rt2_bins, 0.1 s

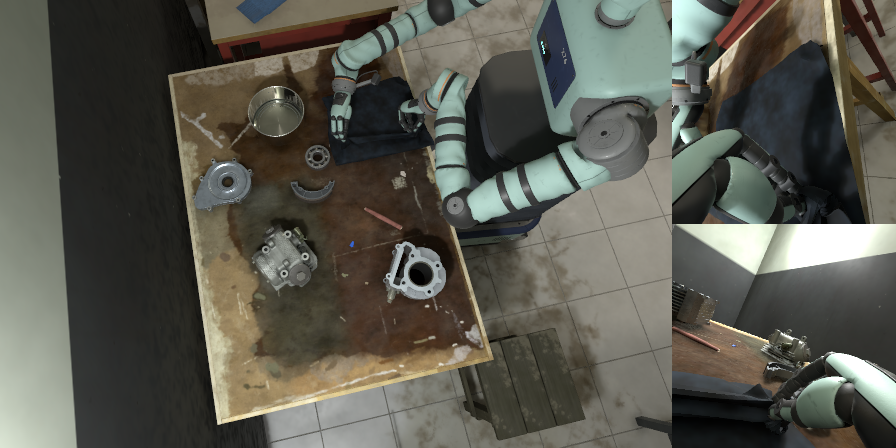R 549 -6 23, -9 61 -78, 56 69 47, 0, tips 14 43 103, 18 54 105, 3 44 104. L 366 -14 24, -5 34 -94, -80 55 24, 0, tips 13 -28 104, 18 -37 104, 3 -35 104. Base. Camera 633 538 1145, -3 -26 -97, -100 10 1

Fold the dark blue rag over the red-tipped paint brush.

0 128 128 128 128 128 128 255 127 117 131 128 132 130 128 132 129 128 128 128 128 128 128 255 127 135 131 129 119 131 128 122 129 128 128 128
